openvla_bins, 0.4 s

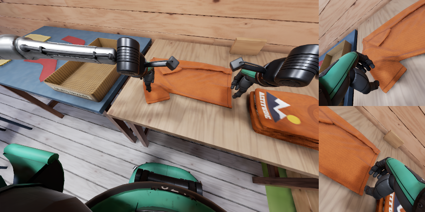R 308 -61 433, 4 54 84, 31 -81 50, 34, tips 15 22 124, 21 71 125, 4 72 126, -12 72 122, -27 74 109. L -39 -92 459, 4 53 84, -8 84 -53, 37, tips 15 -21 124, 21 -73 125, 4 -73 125, -13 -73 122, -28 -76 110. Base. Head 11 46. Camera 1219, -4 -55 -84

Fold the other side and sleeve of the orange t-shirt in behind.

127 144 146 130 128 128 91 128 128 128 128 128 128 128 128 128 128 128 128 128 128 128 130 144 150 130 127 125 99 128 128 128 128 128 128 128 128 128 128 128 128 128 128 128 128 128 128 128 128
